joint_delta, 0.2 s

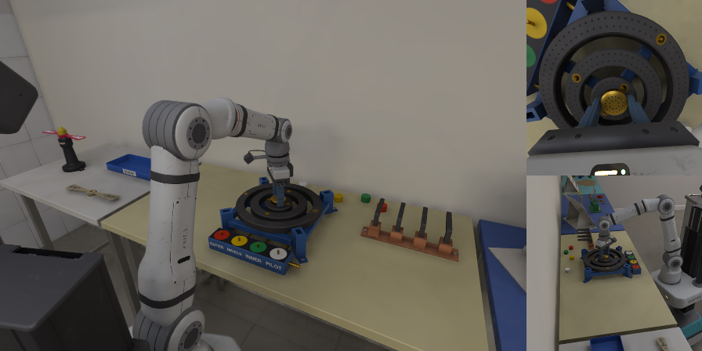R joints 21 10 101 0 69 48, 494 -169 86, 0 0 -100, 94 35 0, 48. Torso joints 234. Base. Camera -313 -282 560, 88 17 -43, 17 -98 -4

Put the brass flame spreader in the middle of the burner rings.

R500501501500498500511 B500500500
